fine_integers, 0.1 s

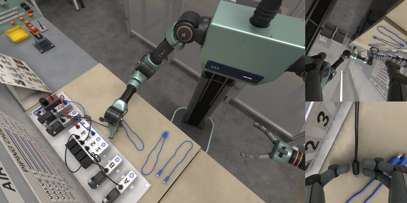R 442 -475 830, 1 -18 -98, -98 -19 2, 24, tips 0 -21 129, 12 20 131, -12 20 130. L 301 188 1059, -23 -91 -35, 93 -10 -36, 126, tips 0 75 145, 12 -74 147, -12 -74 147. Base. Camera 693 -143 1780, -48 -18 -86, -39 92 2
44227,-47495,82970,23245,-19071,1809,2392,0,-2115,12929,1152,1989,13075,-1151,1984,13046,30112,18764,105864,14543,16873,-13906,12610,0,7512,14545,1152,-7405,14655,-1151,-7405,14655,0,0,0

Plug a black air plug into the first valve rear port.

44332,-47549,82336,23243,-19064,1831,2392,0,-2152,12969,1151,2009,13087,-1152,1950,13094,30131,18758,105861,14547,16868,-13899,12610,0,7516,14543,1151,-7410,14652,-1152,-7410,14652,-15,-23,-2
